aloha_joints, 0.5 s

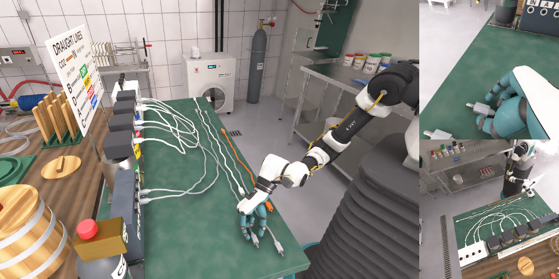R joints -6 20 117 23 -60 44, 454 -255 825, 21 49 -85, 92 -40 0, 15, tips 15 26 124, 15 68 126, 7 44 74, -10 40 66, -22 39 59. Torso joints 344. Base. Camera 793 -27 1444, -49 -67 -56, -80 60 -1
[-0.105, 0.352, 2.043, 0.397, -1.047, 0.765, 0.16, 0.015, 0.026, 0.124, 0.015, 0.068, 0.126, 0.007, 0.044, 0.074, -0.010, 0.040, 0.066, -0.022, 0.039, 0.059, 0.344, 0.000, 0.000, 0.000]

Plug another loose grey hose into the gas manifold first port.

[-0.106, 0.334, 2.018, 0.388, -1.024, 0.746, 0.11, 0.014, 0.030, 0.124, 0.015, 0.062, 0.126, 0.006, 0.044, 0.074, -0.010, 0.041, 0.065, -0.021, 0.039, 0.059, 0.344, 0.000, 0.000, 0.000]
